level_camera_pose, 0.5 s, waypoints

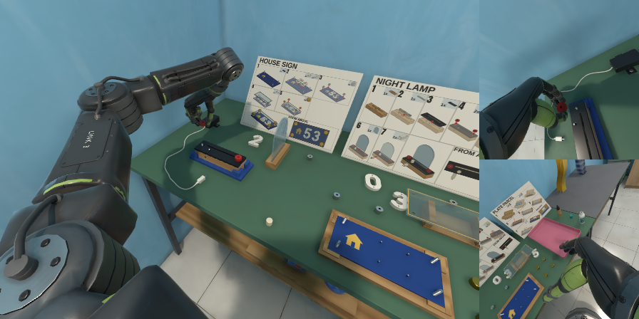R 473 197 -76, -6 65 76, 95 27 -17, 96, tips 15 -12 123, 21 106 124, 4 106 125, -13 107 122, -28 104 102. L -124 368 611, 1 100 0, 95 -1 -30, 16, tips 15 -30 125, 24 -62 126, 6 -61 125, -10 -42 56, -22 -42 51. Base. Head 39 41. Camera 1304, 0 66 75, 100 0 0
R618549231494565576595527483096t500500500i500500500m500500500r500500500l500500500 L469592403501600500595499470016t500500500i500500500m500500500r500500500l500500500 B500500500 E500500

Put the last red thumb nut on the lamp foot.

L465608405500600499600500496002t502486496i499508497m500505497r499500501l501500500
